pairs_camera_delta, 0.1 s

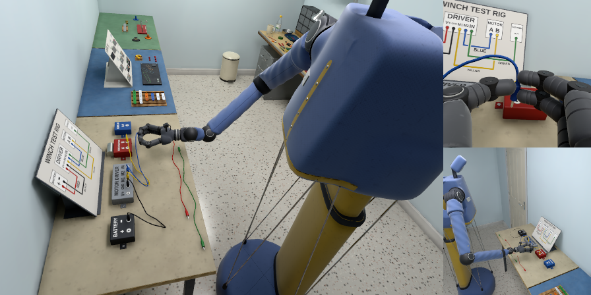R -421 -55 1375, -98 5 -17, -16 -72 68, 1, tips 0 -13 159, 15 10 161, -15 11 161. Base. Camera 1017, 13 -76 -64

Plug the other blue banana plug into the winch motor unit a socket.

position x=-37 y=+10 z=+9 rotation rx=-2.1 ry=+3.0 rz=+5.7 grip=-1 thumb thumb_x=+0 thumb_y=+5 thumb_z=-2 index index_x=+0 index_y=-4 index_z=-2 middle middle_x=+0 middle_y=-5 middle_z=-2 | base forward=+0 left=+0 turn_left=+0.0
